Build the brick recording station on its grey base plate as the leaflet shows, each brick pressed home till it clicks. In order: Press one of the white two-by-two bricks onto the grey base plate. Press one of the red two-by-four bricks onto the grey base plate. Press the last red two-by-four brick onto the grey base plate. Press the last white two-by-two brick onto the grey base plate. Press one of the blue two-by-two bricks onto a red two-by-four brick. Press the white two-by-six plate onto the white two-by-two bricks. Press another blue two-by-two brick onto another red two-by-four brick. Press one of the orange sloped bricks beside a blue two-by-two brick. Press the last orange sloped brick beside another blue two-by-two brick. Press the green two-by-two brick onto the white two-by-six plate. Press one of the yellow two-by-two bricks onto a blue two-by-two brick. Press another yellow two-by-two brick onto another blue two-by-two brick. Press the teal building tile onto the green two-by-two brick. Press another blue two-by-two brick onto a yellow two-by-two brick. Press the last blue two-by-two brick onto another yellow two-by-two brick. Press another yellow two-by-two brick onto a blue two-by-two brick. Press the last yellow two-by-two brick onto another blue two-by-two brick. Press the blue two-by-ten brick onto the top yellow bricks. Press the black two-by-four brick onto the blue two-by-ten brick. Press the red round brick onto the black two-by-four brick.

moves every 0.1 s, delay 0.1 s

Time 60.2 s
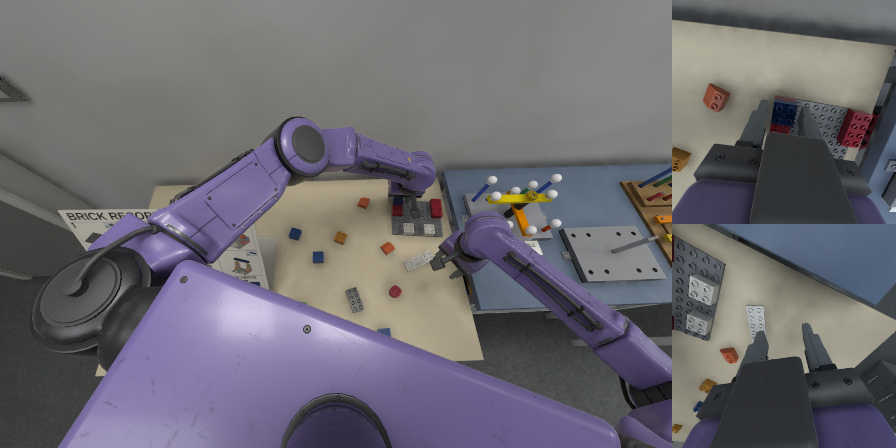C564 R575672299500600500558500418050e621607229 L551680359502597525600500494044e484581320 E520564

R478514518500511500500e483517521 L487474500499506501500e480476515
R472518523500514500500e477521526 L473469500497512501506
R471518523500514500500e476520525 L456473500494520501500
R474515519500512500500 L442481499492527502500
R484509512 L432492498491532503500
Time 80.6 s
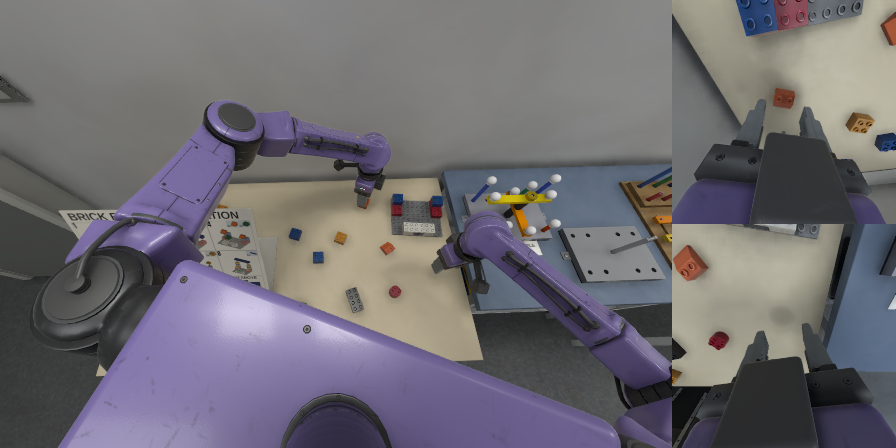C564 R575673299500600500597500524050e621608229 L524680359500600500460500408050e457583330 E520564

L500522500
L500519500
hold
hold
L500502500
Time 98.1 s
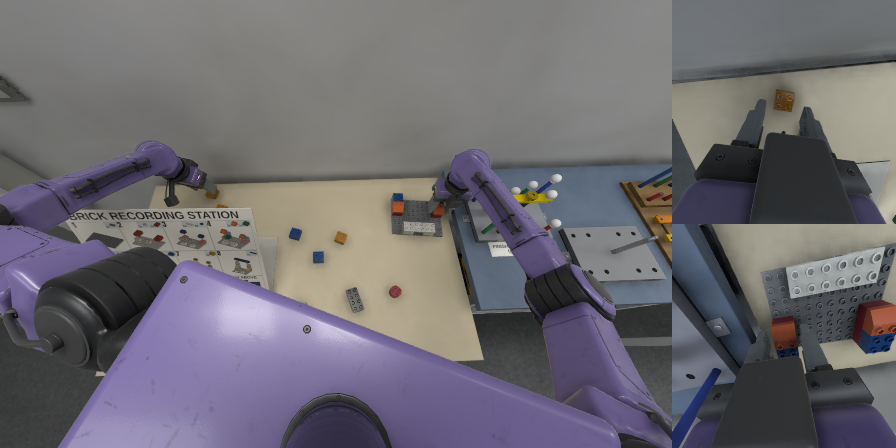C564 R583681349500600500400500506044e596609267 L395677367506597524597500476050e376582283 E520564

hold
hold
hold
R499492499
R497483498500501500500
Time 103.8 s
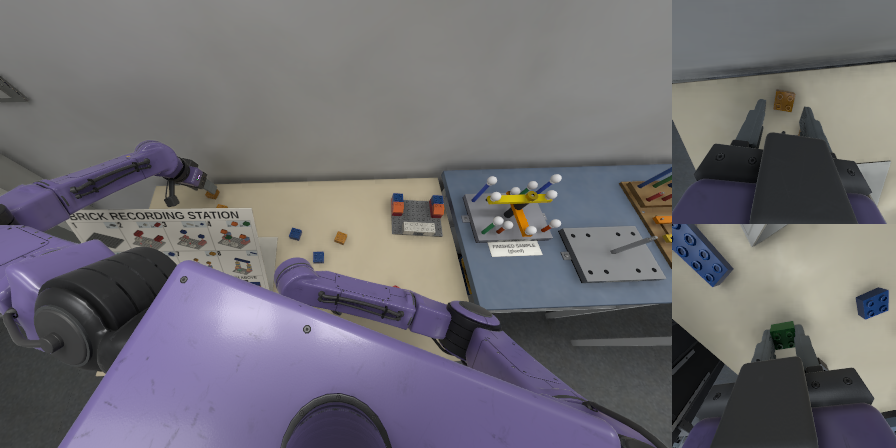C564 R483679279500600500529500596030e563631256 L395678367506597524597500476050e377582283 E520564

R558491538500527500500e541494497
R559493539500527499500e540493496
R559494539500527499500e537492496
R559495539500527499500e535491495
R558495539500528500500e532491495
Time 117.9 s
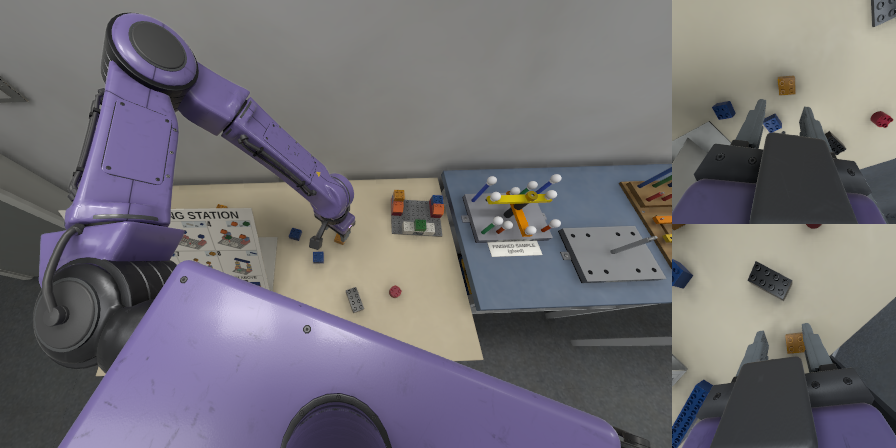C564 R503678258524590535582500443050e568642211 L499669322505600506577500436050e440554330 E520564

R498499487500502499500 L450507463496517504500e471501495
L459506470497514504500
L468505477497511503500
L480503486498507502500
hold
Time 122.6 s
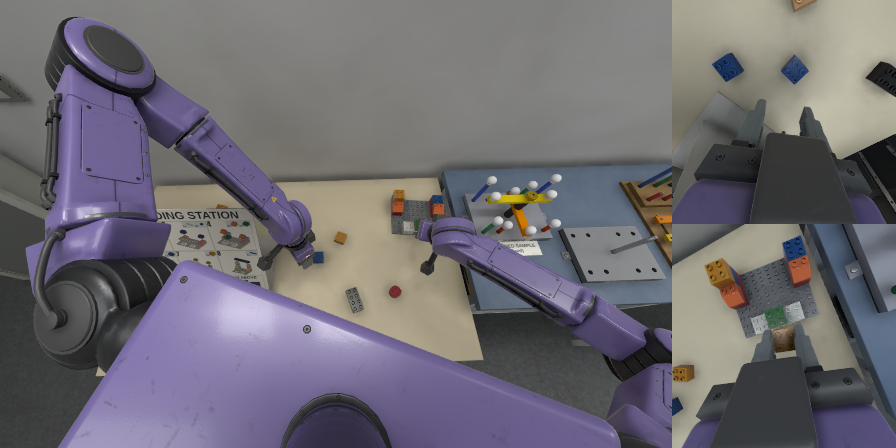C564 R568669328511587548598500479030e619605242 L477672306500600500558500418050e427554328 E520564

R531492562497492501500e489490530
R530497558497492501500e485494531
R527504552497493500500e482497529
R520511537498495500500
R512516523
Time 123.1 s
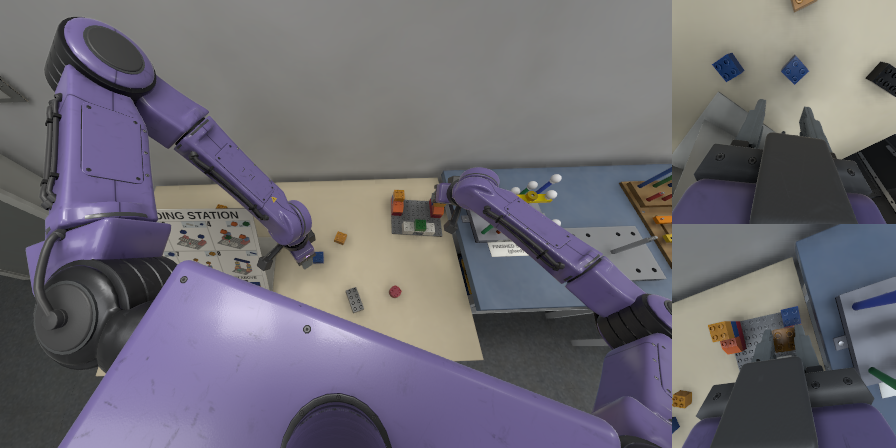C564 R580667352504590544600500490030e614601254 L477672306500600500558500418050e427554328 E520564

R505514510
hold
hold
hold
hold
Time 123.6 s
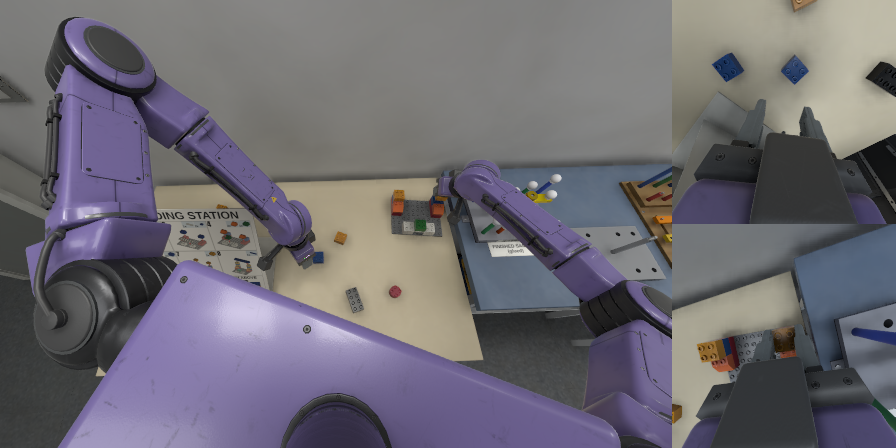C564 R583671358503590544600500492030e611602258 L477672306500600500558500418050e427554328 E520564

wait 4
R500503499500499500500
R500507499
R500508499
R500508499
R499507500
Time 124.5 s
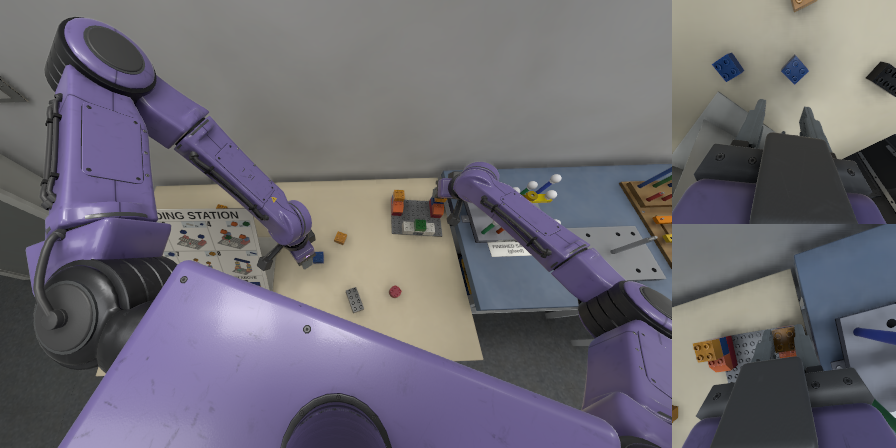C564 R583673358503590543600500493030e610602258 L477672306500600500558500418050e427554328 E520564

R499508500
R500509500
R500512499
R500513499
hold
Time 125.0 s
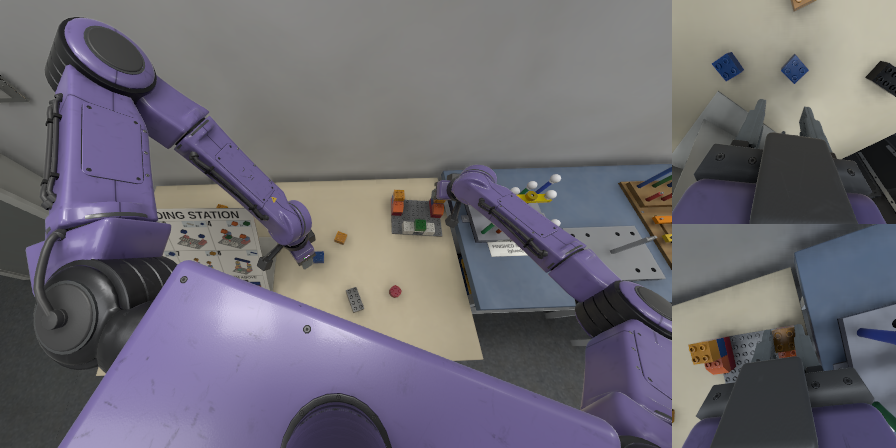C564 R583675359503590544600500493030e610603259 L477672307500600500558500418050e427554329 E520564

hold
hold
R500505499
R500500499499500500514e500502498
hold
hold
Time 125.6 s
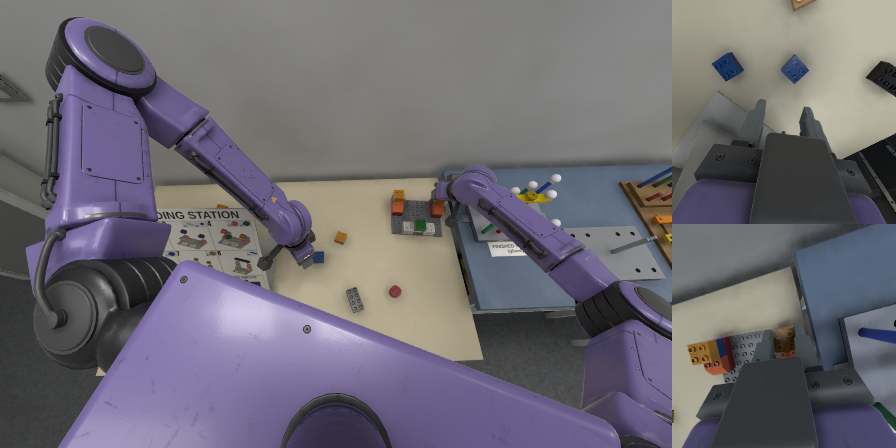C564 R583676358503590544600500493043e610603258 L477672307500600500558500418050e427554328 E520564

R500497500
hold
hold
hold
hold
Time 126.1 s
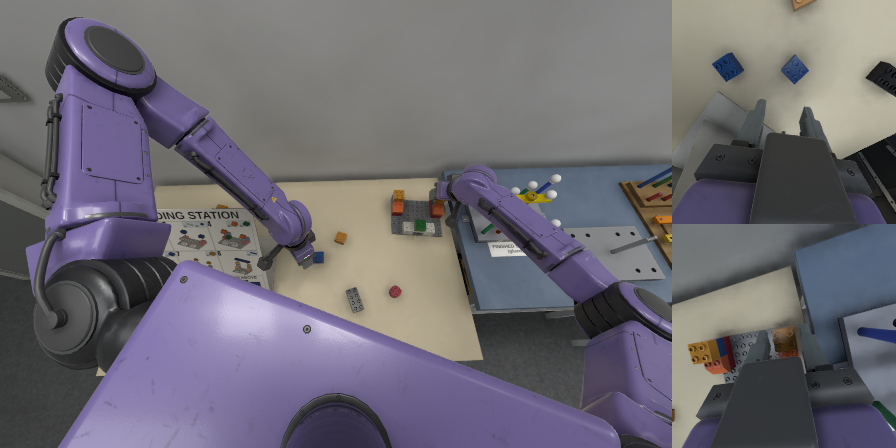C564 R583675358503590544600500493044e610604258 L477672307500600500558500418050e427554328 E520564

R500493499 L500502491499500501500
R499485496499499500506 L499503481499501503500
R497480482496497500500 L498506466497502505500
R495480466492494500500e519489483 L496507454495502507500
R494486448488492500500e523490476 L491509442493503510500
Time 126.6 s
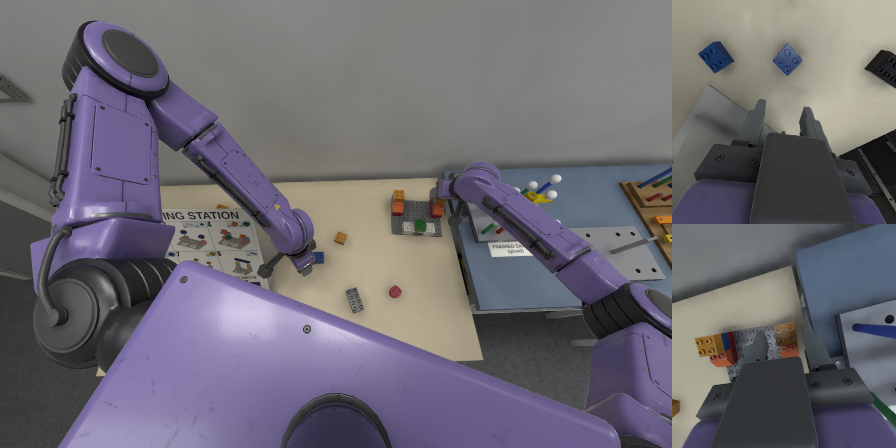C564 R583671355502591542600500495050e612602257 L477674300497600498557500418050e430555329 E520564

R492493435486490500500e523492471 L485510434492503512500
R491501428484489500500e522491470 L476510431491504515500e542531506
R490506424483489500500e519492471 L467509433489505517500e539533503
R490508424482489499500e516492473 L456507439488505519500e533531501
R490509424482489498500e514493474 L446505447487506520500e525529499
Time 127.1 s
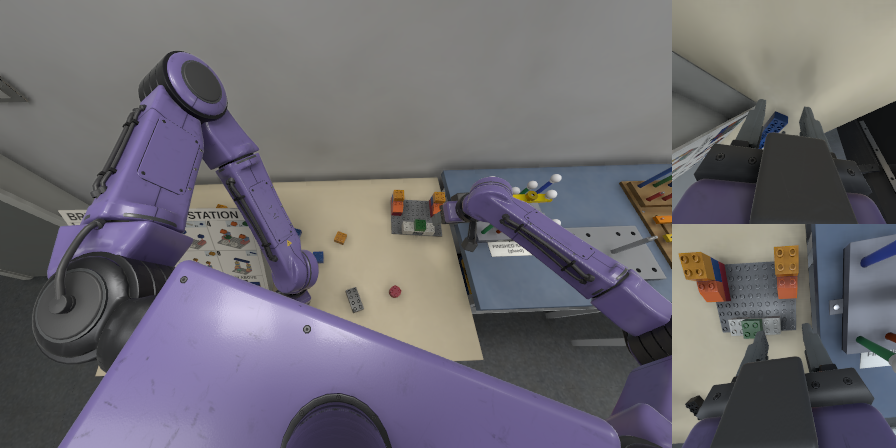C564 R579669329498597524600500509050e620598246 L468677274478597487553500415050e445565332 E520564

R490508428484489498500e511494477 L438503457488505520500e513526499
R491508434485490498500e509495480 L432501465489505518500e502523499
R493506447488492498500e507496485 L428500474492504514500e489518499
R495505460490494498500e504497490 L427500480494504510500e478515500
R497503476 L426500486497503506500e468512499
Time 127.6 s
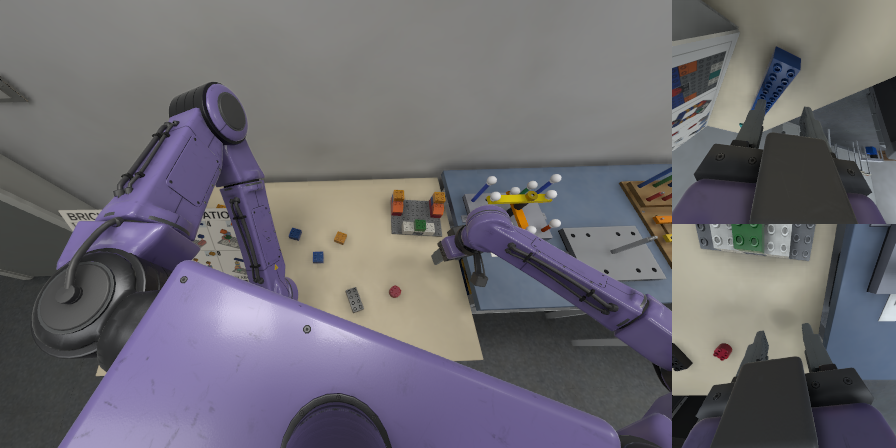C564 R576672304499600504598500522050e625595237 L442679259454585476547500412050e450575332 E520564

L427500489498503504500e460508499
L427501492500502501500
L428501494
L428501496502501498500
L429501498502501496500
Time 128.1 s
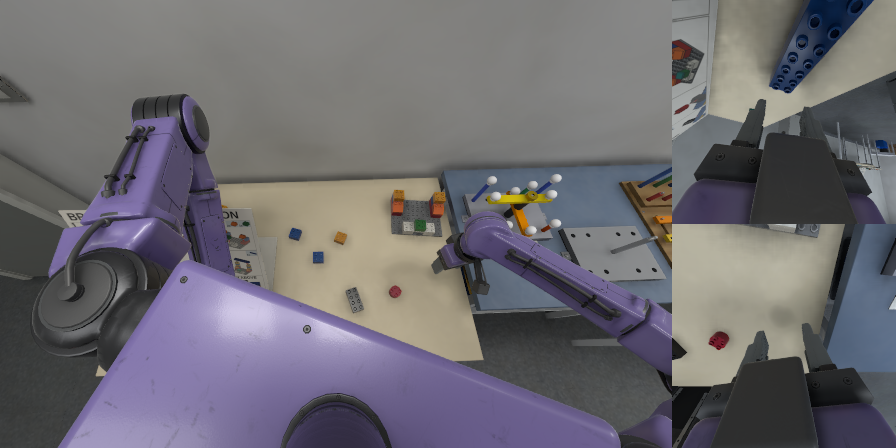C564 R575672299500600500597500524050e626595235 L413679255450583476544500410050e434578331 E520564

L433500498503501495500
L439500498502500495500
L451500499502500496500
L463499499502500497500
L478499500
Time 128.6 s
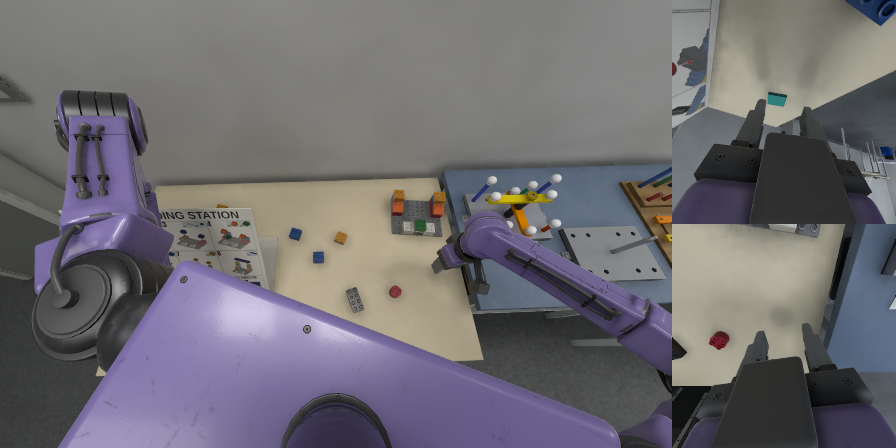C564 R575672299500600500597500524050e626595236 L388680255456587478544500410050e414572326 E520564

Le496498498
hold
hold
L500500500
hold
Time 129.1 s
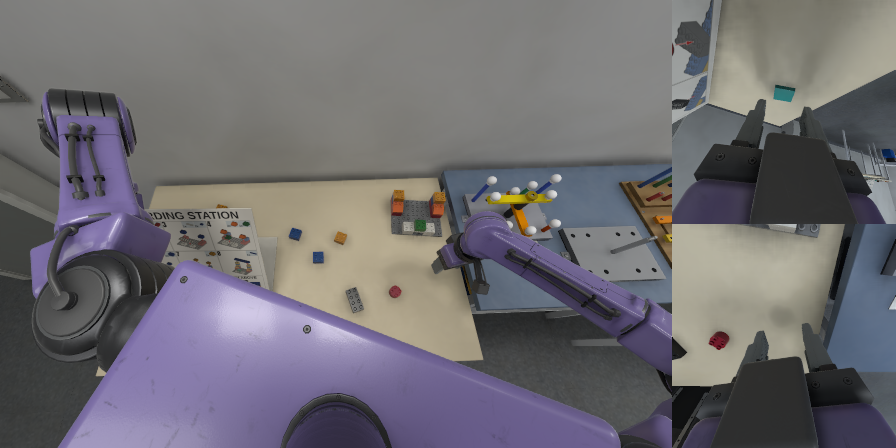C564 R575673299500600500597500524050e626595235 L384680255457588479544500410050e410571324 E520564

L498502499
L496506499
L493512497
L489518496
L488520495
L488519495
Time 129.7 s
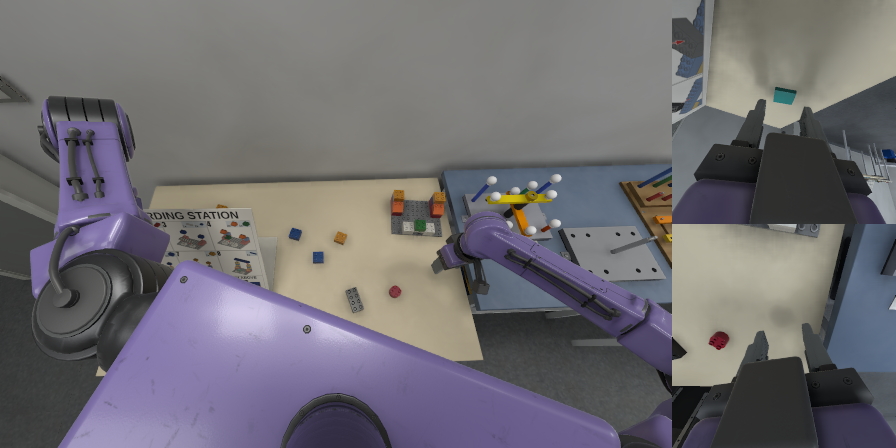C564 R575673299500600500597500524050e626595235 L382683254456588479544500410050e408573323 E520564

L492514497
hold
hold
hold
L500500500500501500460
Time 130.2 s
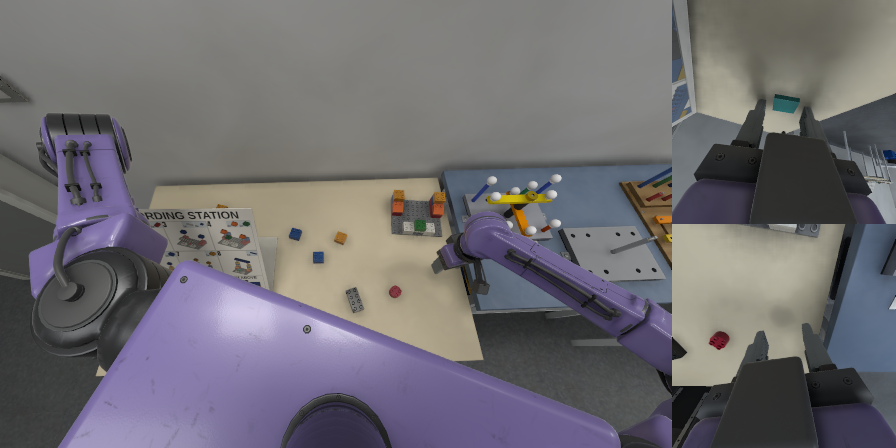C564 R575673299500600500597500524050e626595235 L379688253456588479544500410050e405578320 E520564

L499500499500501500460
L500500499500500500469
L500500500
hold
hold
hold
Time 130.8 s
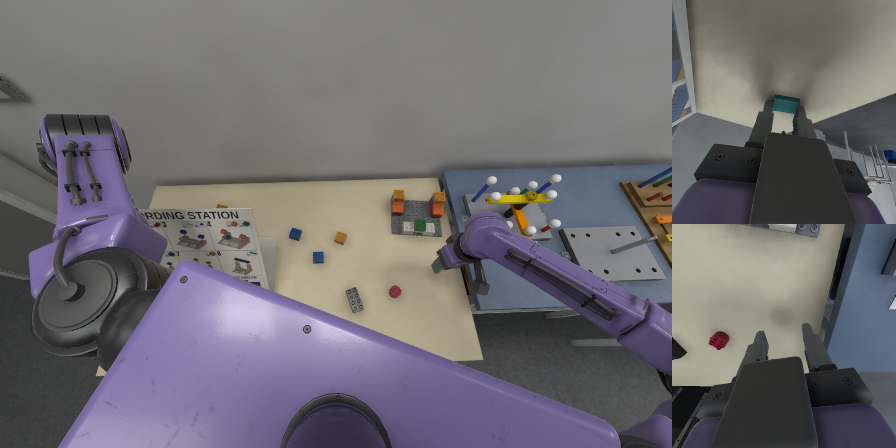C564 R575673299500600500597500524050e626595235 L379688253456588479543500410030e405578320 E520564

L501493500
L504485498500498500500e498484501
L519480493500490500500e501480503
L537481487499480501500
L554490481499470501500
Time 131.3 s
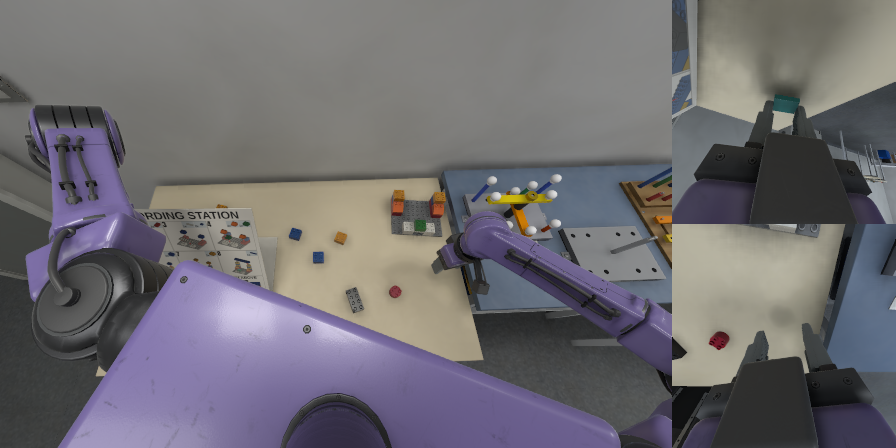C564 R575672299500600500597500524050e626595235 L382684252458588477548500412030e405574320 E520564

L565499479498464502500
L572505480498463501500e499508499
L575507483498464501500
L577504490498468500500
L577499497498473500500
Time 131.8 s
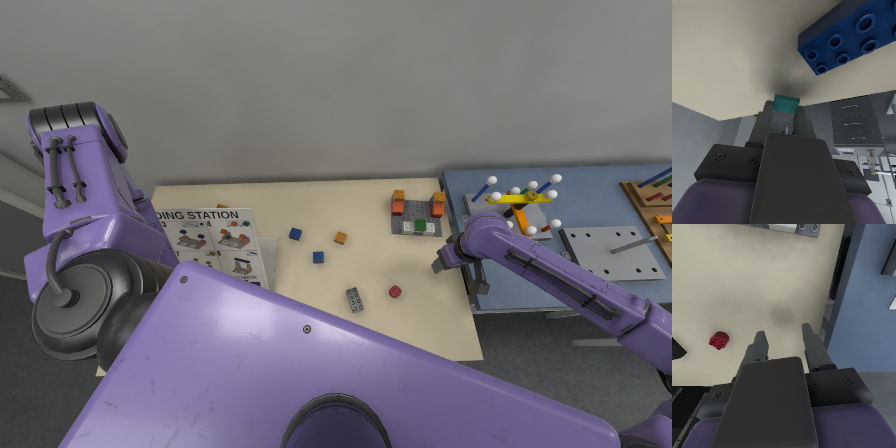C564 R575672299500600500597500524050e626595235 L408683244471586458583501444030e405574321 E520564

L577494505499479500500e519507511
L575490511499484500500e528503516
L573486517500489499500e538496520
L570483521500493499500e543489521
L568481525500495499500
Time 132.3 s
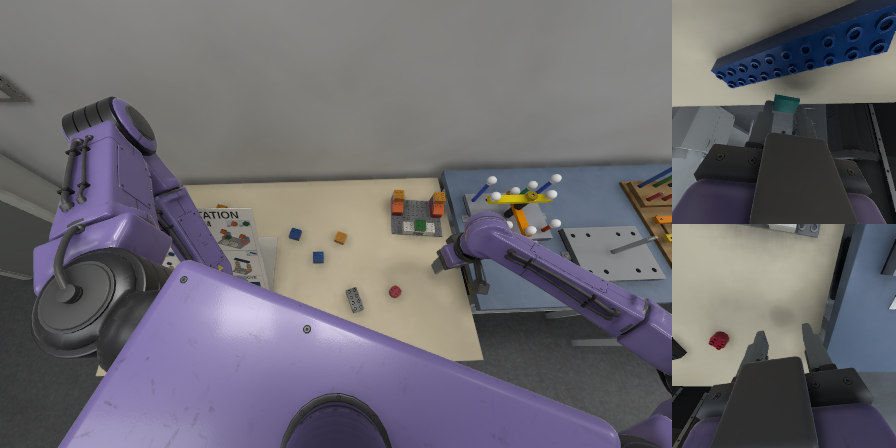C564 R575672299500600500597500524050e626595235 L438680247482586451594501467030e413577325 E520564

L567480528500495499500
L566481531500493499500
L565482533500490499500e529476506
L565484534500486499500e517481503
L565485536501483499500e511486501
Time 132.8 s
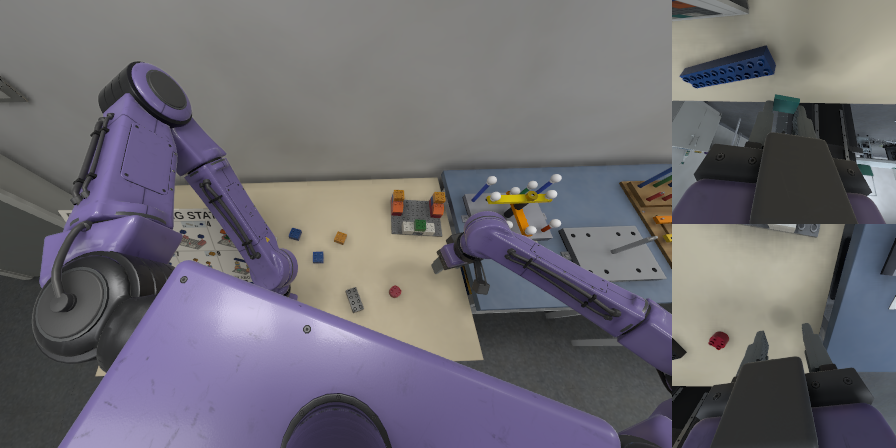C564 R575672299500600500597500524050e625595236 L465673259487586450597500476030e430568331 E520564

L565487538501480500500e508491501
L565488540501477500500e506494501
L565490541500475500500e508497501
L565491542500473499500e508499501
L564493543501471499500e511500501
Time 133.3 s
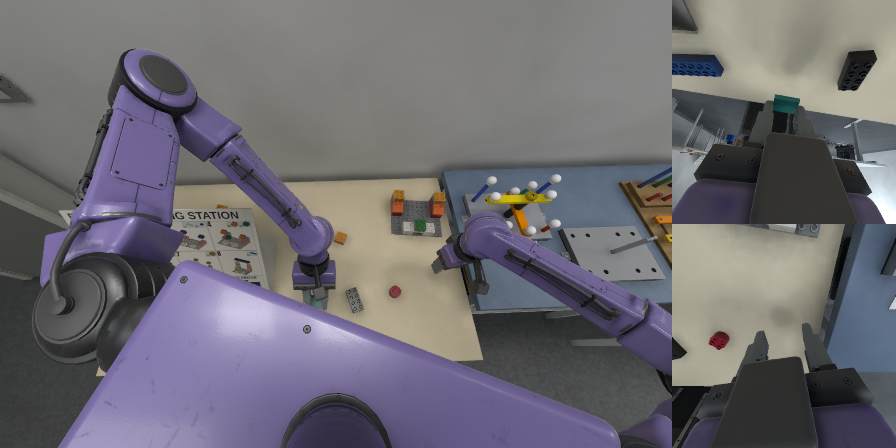C564 R575673299500600500597500524050e626595236 L491668275502586450600501505030e435564332 E520564

L564494545501469499500e514501501
L563494546501467500500e518499501
L563495547501466500500e521498501
L563495547501465500500e523496501
L563496548501465500500e527497500
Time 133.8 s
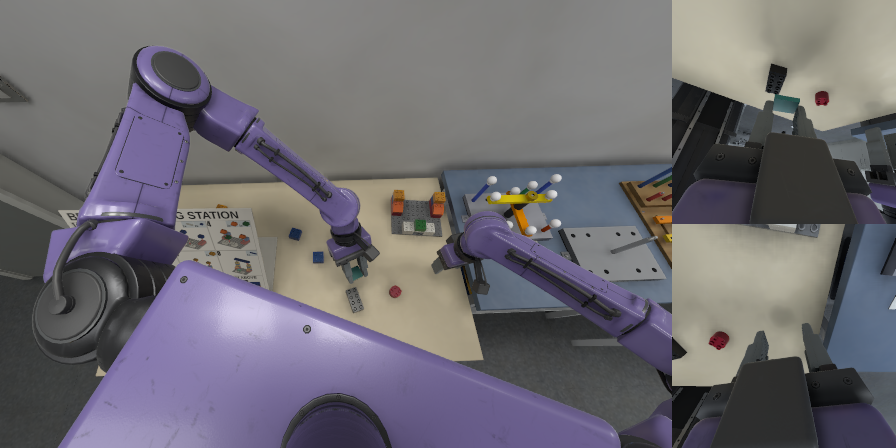C564 R575672299500600500597500524050e626595235 L517665293522587456588501547030e441564332 E520564

L562496549501464500500
L561497549501464500500
L561496550501464500500
L561496550501464500500e545490491
L560498550501464500500
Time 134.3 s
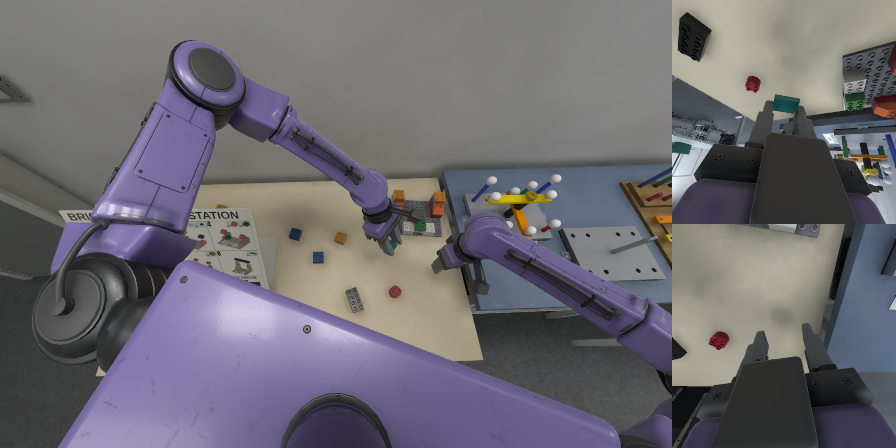C564 R575673299500600500597500524050e626595235 L542664312540587472556501583030e455561331 E520564

L559502549501465500500e556492482
L554510546501467500500e561496477
L548517541502471500500e560503474
L534522530502479500500e545511479
L520523519502487500500
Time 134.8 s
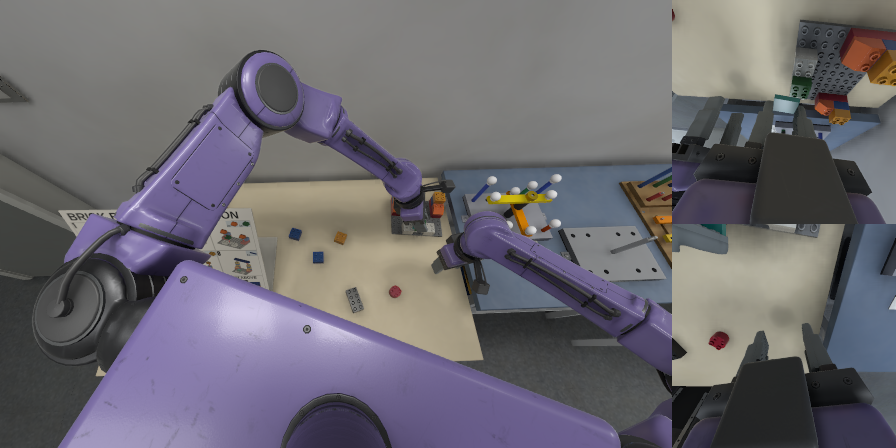C564 R575672299500600500597500524050e625595236 L564666330548588492515501599030e476560325 E520564

L508517510
hold
L499504502
hold
hold
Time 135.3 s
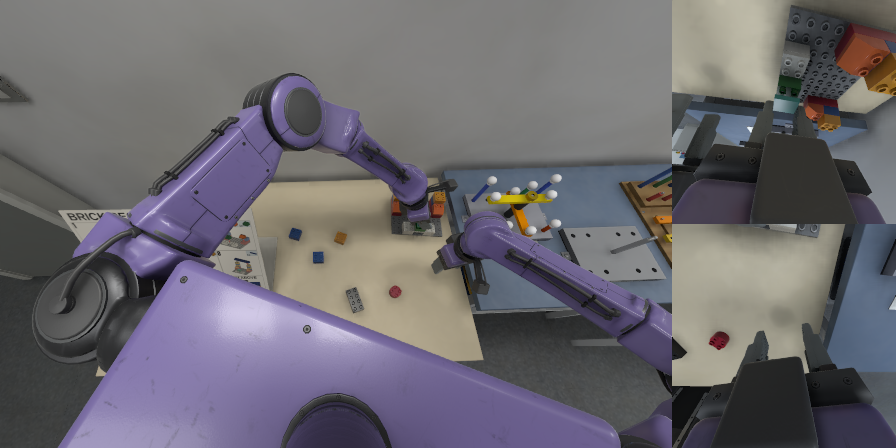C564 R575672299500600500597500524050e626595235 L568671333548587497506500600030e483564321 E520564

hold
hold
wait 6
L501501501
L502503502
L502505502
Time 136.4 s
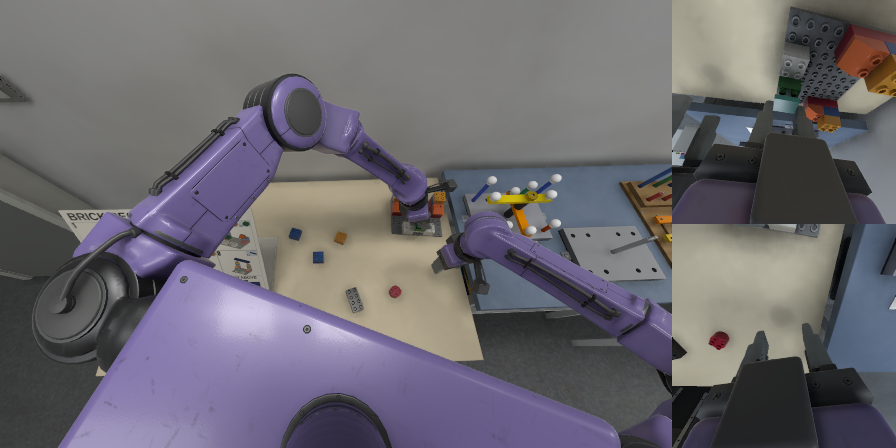C564 R575672299500600500597500524050e626595235 L568672333548588497507500600030e483564321 E520564

L501505501
L501505501
L500505500
L500507500
L500508500
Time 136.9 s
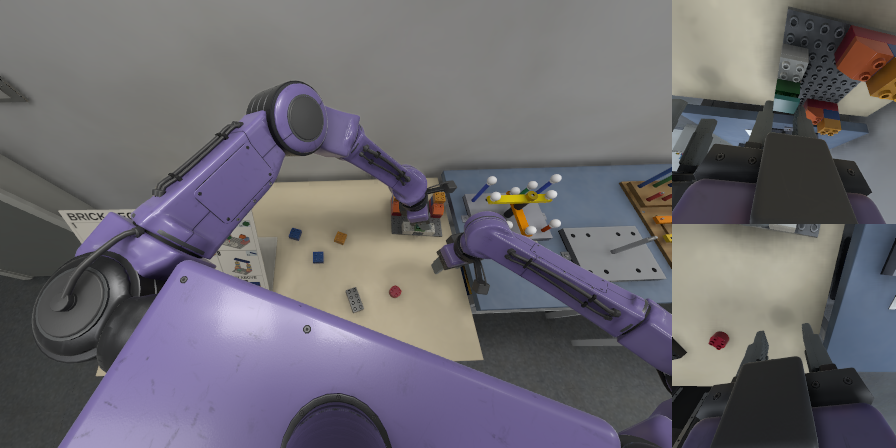C564 R575672299500600500597500524050e626595235 L568674334548588497507500600030e484567321 E520564

L500510500
L499512500
L499513500
hold
hold
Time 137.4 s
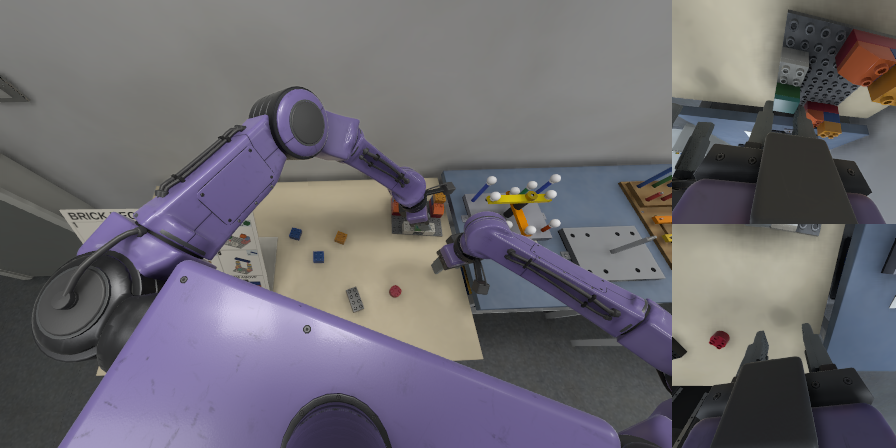C564 R575672299500600500597500524050e626595236 L569675335549587497506499600030e484569322 E520564

hold
L499505500
L499501500499500502513
L499500499
hold
L500497500
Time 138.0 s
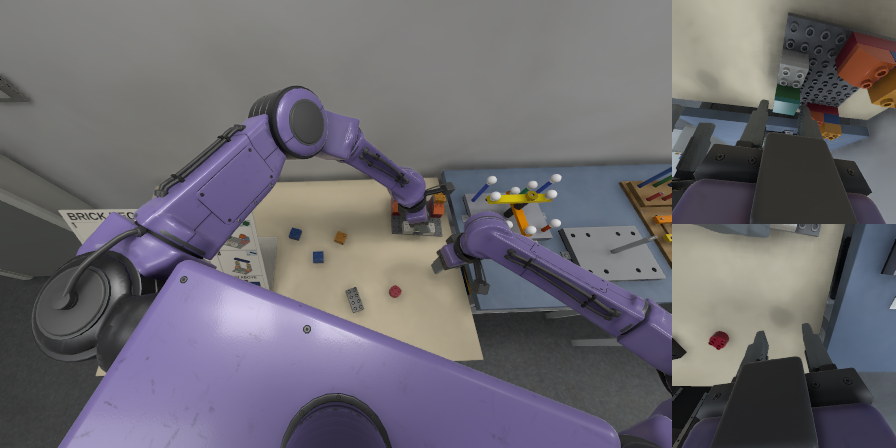C564 R575672299500600500597500524050e625595235 L568676334548588497507500600043e484568321 E520564

hold
hold
hold
hold
R500500500 L499492500
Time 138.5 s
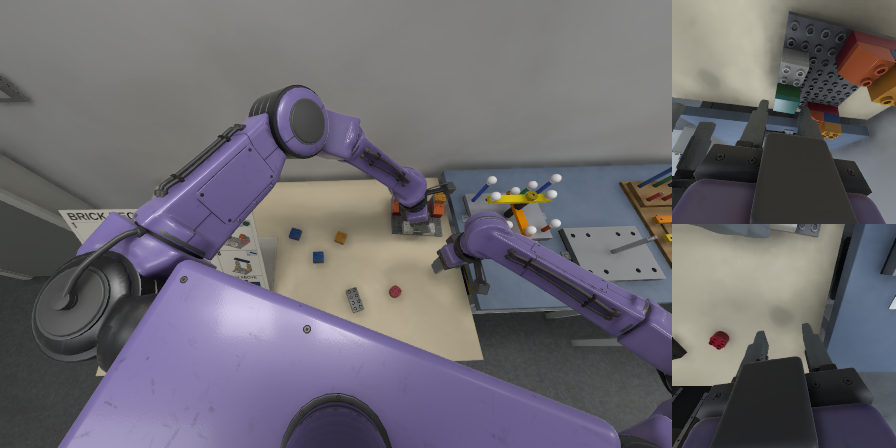C564 R575672299500600500597500524050e626595236 L568675334548588497506500600043e484568321 E520564

R498500500500499500500 L496485500500502500500
R490500501501495500500 L483478502501508502500
R479501503502490500500 L467478504501516504507
R466502505503485501500 L449483508502525507500
R455503507503480501500e486514522 L437490510502532508500e448497522
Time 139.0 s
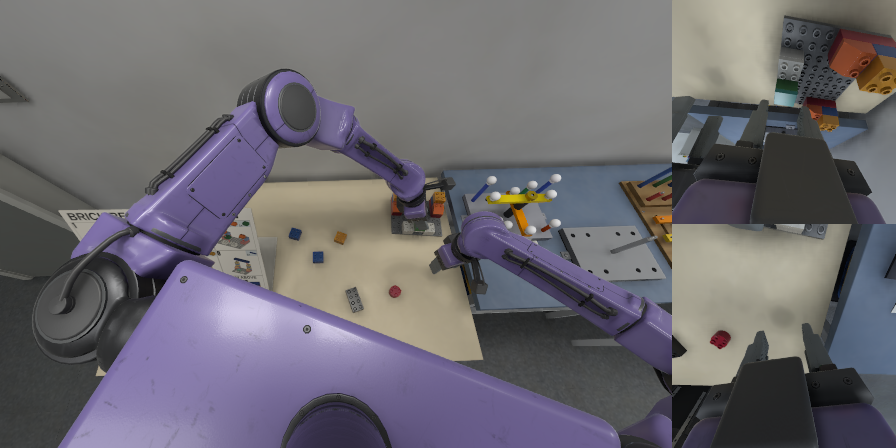C564 R573673299500600501596500528050e625596237 L564670334546589494513499599045e480563323 E520564

R444503509504475502500e481517527 L429497511503535509500e447502520
R436504510505471503500e476520532 L426502512503536509500e449504517
R430504510505469504500e471520535 L425504512505537509500e454502512
R427504510505468504500e467520536 L425505513505537509500e458500508
R426504510505467504500e463519536 L425505513506537508500e461497506
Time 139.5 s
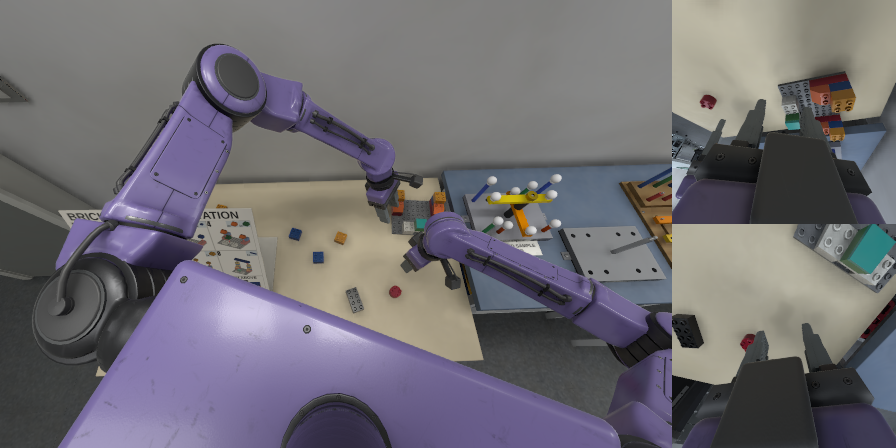C564 R551674303496600505581500559050e617602248 L537668339529594482555499583050e460561330 E520564

R426504510504467505500e460518535 L425506514507537508500e462496503
R425504509504467505500e457517533 L425506515508537507500e462494501
R425504509503467506500e454515531 L425505515509537506500e461493500
R425504508503467506500e451514529 L425505516509537505500e459493498
R427504508503467506500e450512526 L426505515510537504500e456494495
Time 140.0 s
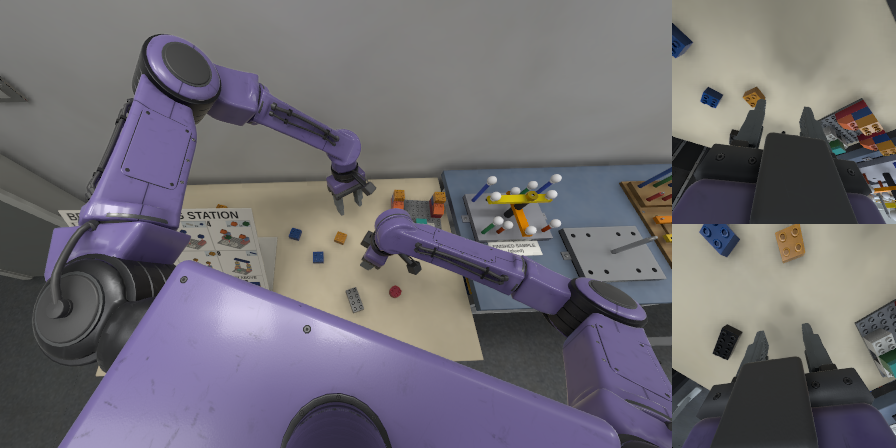C564 R521676307486599507546500589050e601609262 L508669345511598482589499546050e444560332 E520564

R433503507502470506500e451510522 L427505516510537503500e454495493
R441502506502473505500e455507518 L428505516510536502500e452496490
R451502505501478505500e461505513 L435504515509534501500e454498488
R461502504501482504500e468503510 L443504513508530501500e457500487
R475501503500489503500e479502506 L454503510507524500500e463502487
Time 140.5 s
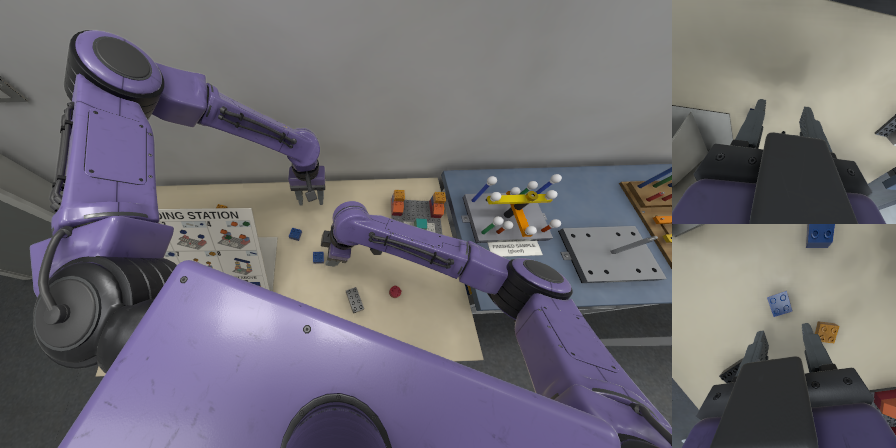C564 R495677310478597502507500600050e582613271 L479671351501600493600499497050e425557329 E520564

L464503508505519500500e469503488
L477502505503512500500
hold
hold
hold
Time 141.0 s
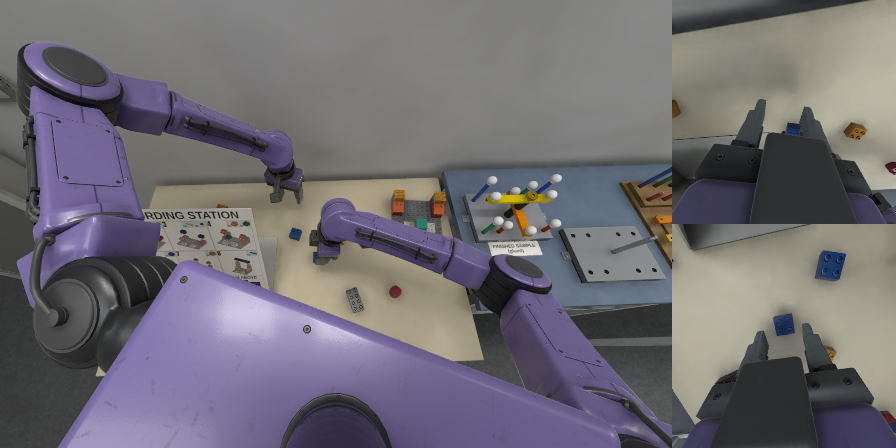C564 R489677311475597499497500600050e577613273 L466672354500600500596499472050e414558325 E520564

hold
hold
R499505499
R498510499
R496517499
